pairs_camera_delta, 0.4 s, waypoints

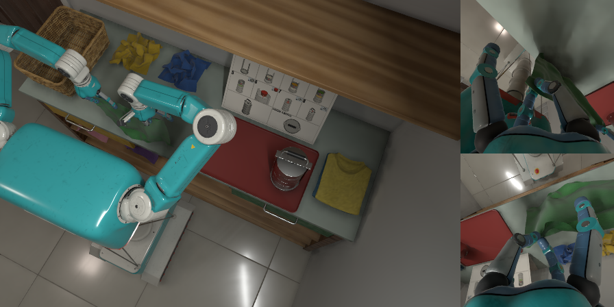R -284 -119 1212, 1 34 94, -1 -94 34, 0, tips 0 -3 123, 75 0 122, 0 10 122, -76 0 122. L -481 -196 1244, 1 35 94, 40 -86 32, 0, tips 0 3 124, 75 0 122, 0 -4 127, -75 0 122. Base. Camera 1330, 0 -34 -94

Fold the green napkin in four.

R: position x=+14 y=-18 z=+39 rotation rx=+0.0 ry=+0.0 rz=-0.1 grip=+1 thumb thumb_x=+0 thumb_y=+26 thumb_z=-22 index index_x=+1 index_y=+0 index_z=+0 middle middle_x=+0 middle_y=-35 middle_z=-30 ring ring_x=+0 ring_y=+0 ring_z=+0 | L: position x=+13 y=-17 z=+39 rotation rx=+0.1 ry=+0.0 rz=+0.0 thumb thumb_x=+0 thumb_y=-28 thumb_z=-24 index index_x=+1 index_y=+0 index_z=+0 middle middle_x=+0 middle_y=+45 middle_z=-41 ring ring_x=-1 ring_y=+0 ring_z=+0
